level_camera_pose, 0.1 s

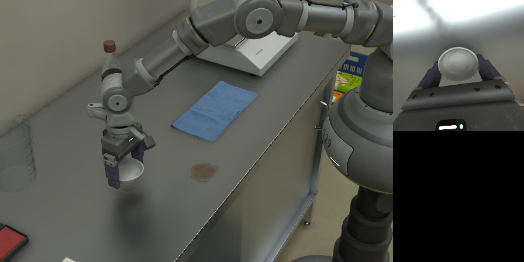R -178 873 1004, 0 100 0, -52 0 -85, 82. Camera 925, -1 60 80, 100 1 0
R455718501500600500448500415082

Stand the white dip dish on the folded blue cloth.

R455716501500600500448500415074
